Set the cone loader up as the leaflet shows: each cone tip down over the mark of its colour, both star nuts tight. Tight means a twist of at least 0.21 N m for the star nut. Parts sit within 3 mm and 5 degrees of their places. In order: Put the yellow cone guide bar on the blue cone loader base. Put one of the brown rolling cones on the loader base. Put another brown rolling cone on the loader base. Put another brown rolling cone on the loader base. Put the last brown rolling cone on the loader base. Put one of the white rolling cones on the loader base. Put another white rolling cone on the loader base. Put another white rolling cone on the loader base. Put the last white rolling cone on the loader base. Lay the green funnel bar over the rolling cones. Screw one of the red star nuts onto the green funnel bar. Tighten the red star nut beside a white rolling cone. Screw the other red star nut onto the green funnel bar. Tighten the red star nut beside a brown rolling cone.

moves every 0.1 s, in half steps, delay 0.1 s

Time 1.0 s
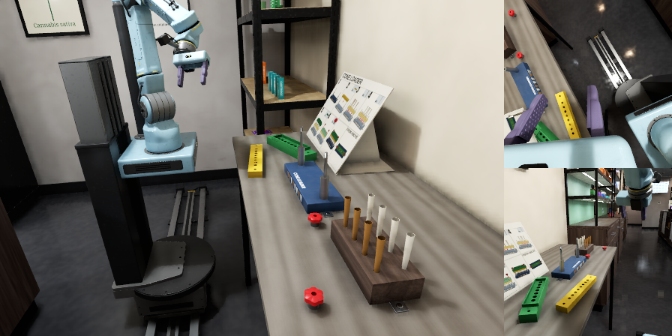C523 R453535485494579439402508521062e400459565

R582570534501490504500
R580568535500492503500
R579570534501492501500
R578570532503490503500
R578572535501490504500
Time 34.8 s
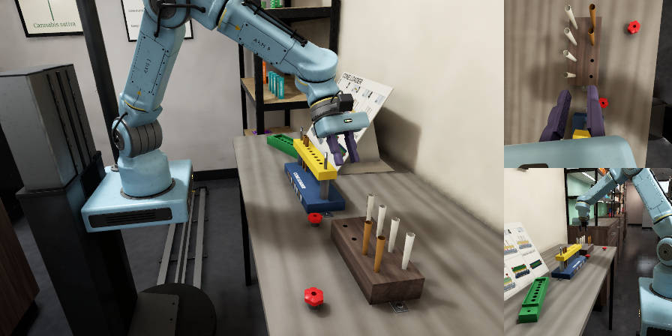C523 R544560385519583448406500466025e463480425

R508524396
R509530403
R508534417e514544450
R505536446e512536462
R503534476e509522481
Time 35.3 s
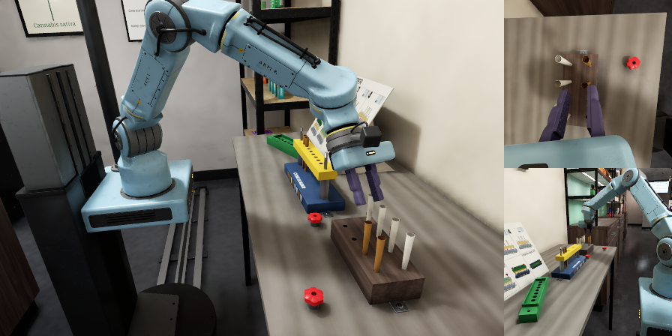C523 R546569361519583448406501467025e466491412

R502518496e506508495
Re503502497
hold
hold
R503518500
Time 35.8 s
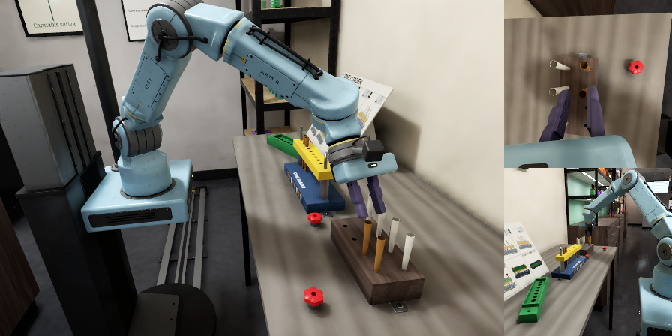C523 R546571361519583447406501466025e467492411

R506534500
R508538503
R507528505
R506516503
hold
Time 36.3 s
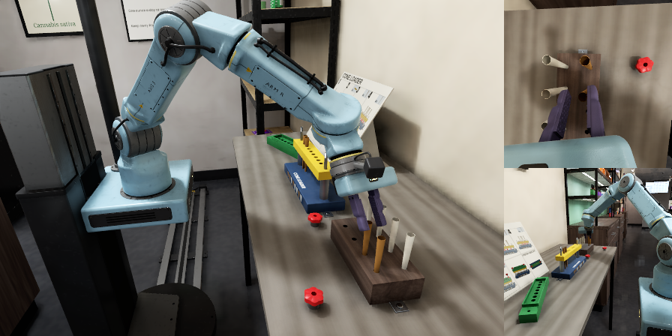C523 R547579361519583448406501466025e470496410

R500500500500502500500
R499498499500502500485
R500500500
hold
hold
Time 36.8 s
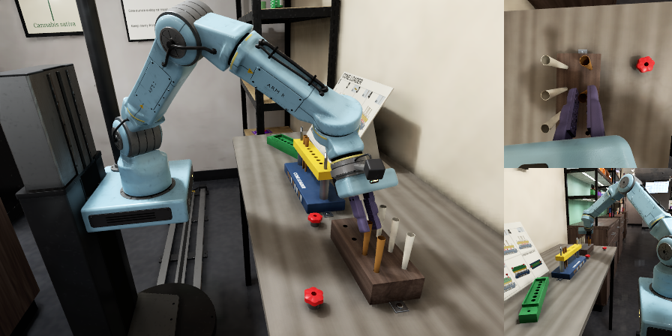C523 R547579361519583447406501467012e470496410

R500500500500500500497
hold
hold
hold
R500476500
R500452500
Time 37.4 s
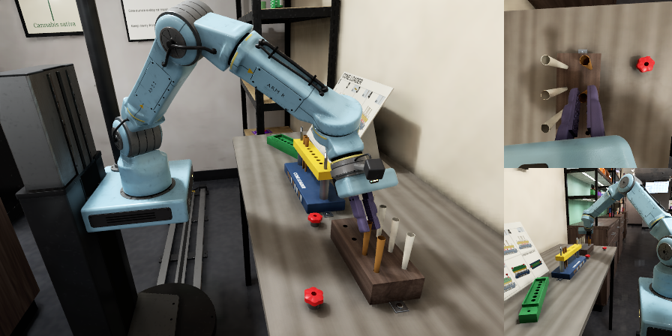C523 R548577361519583447406501467011e470495411

R499430501
R498420504
R497416524
R496424547e476462530
R494432570
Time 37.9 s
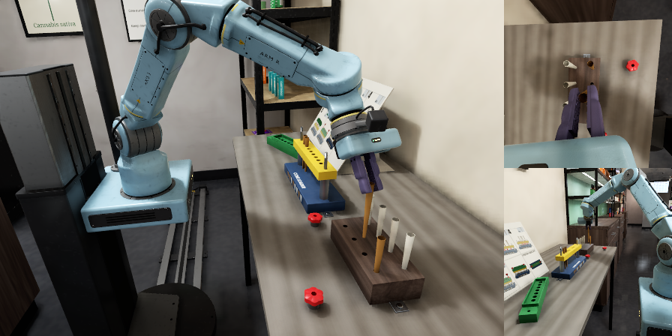C523 R547556366519583447406501467011e464486417

R492442583
R491448597500498500500
R491454600
R490460599
R491466603
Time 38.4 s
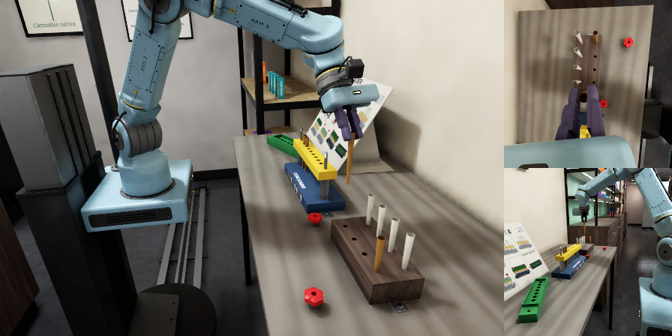C523 R545543391520583447406501466011e458475432

R491470603500498500500e481476544
R491474606
R489480604
R491484609
R489490607
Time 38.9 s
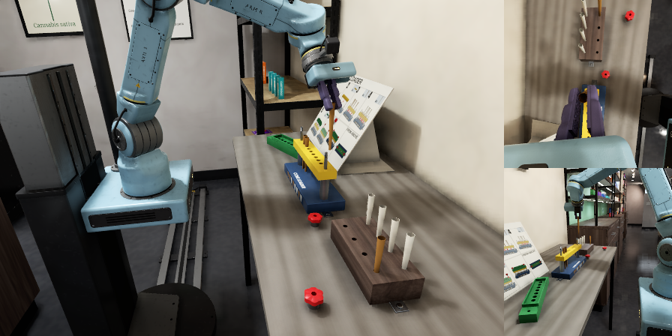C523 R542536420520582447406501465011e454469444

R491496609501498501500
R491508606
R491522600
R493540585e519506515
R496554564500498500500e527512506
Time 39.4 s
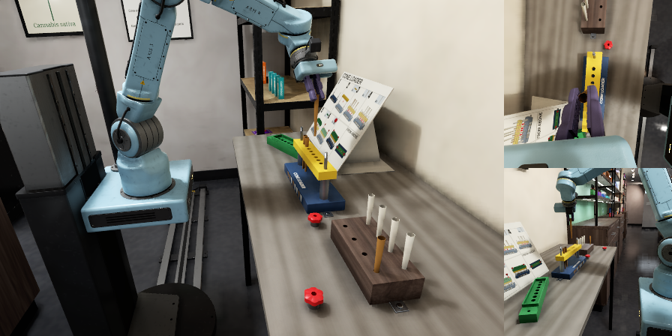C523 R539540447520583448407500464011e456468453

R499554531
R498546513
R499526501
hold
hold
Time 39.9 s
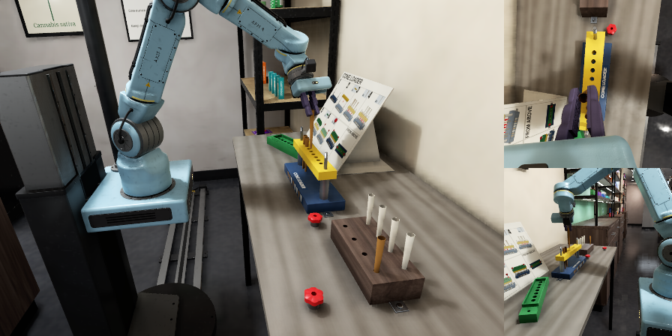C523 R539550452521583448407500463011e460470453

hold
R501512499
R501526499
R501538499
R501544501
R501554501
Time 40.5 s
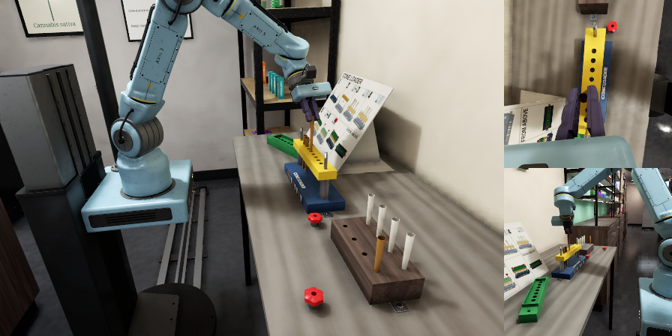C523 R539556451521583448407500463011e464472452

R500562500
R499560499
R500550500
R500536500
R500522500499500499508e513510491
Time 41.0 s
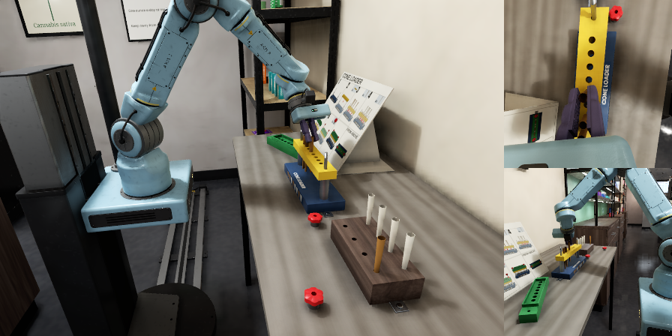C523 R539570451520583448407500464011e471477451

R500510500e506506492
Re500500497
hold
hold
hold
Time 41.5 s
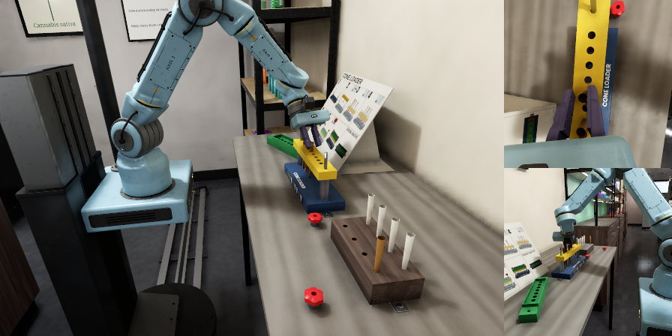C523 R539572451521583448407500464019e472478450

R497484500
R493466498500500500506
R494452497
R499450490
R503456465
